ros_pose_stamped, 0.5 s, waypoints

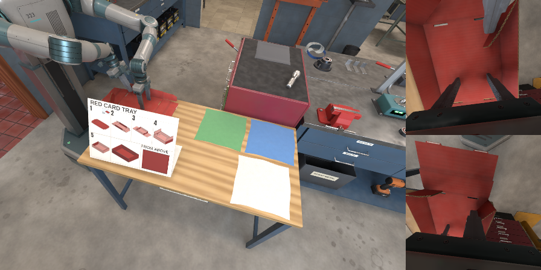R 469 104 847, 37 5 -93, -17 98 -1, 0. L 603 77 815, 0 0 -100, -18 98 0, 80. Base. Camera 1264 -615 1650, -21 59 -78, 90 43 8
right_pose: {position: {x: 0.4689, y: 0.1043, z: 0.8468}, orientation: {x: -0.088, y: 0.978, z: 0.010, w: 0.189}}
right_gripper: {position: 0.0000}
left_pose: {position: {x: 0.6029, y: 0.0768, z: 0.8149}, orientation: {x: 0.091, y: -0.996, z: 0.000, w: 0.001}}
left_gripper: {position: 0.0799}
base: {forward: 0.0000, left: 0.0000, turn_left: 0.000}

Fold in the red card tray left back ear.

right_pose: {position: {x: 0.4156, y: 0.0832, z: 0.8508}, orientation: {x: -0.089, y: 0.991, z: 0.001, w: 0.102}}
right_gripper: {position: 0.0001}
left_pose: {position: {x: 0.6025, y: 0.0779, z: 0.8090}, orientation: {x: 0.093, y: -0.996, z: -0.003, w: -0.002}}
base: {forward: 0.0000, left: -0.0002, turn_left: 0.000}
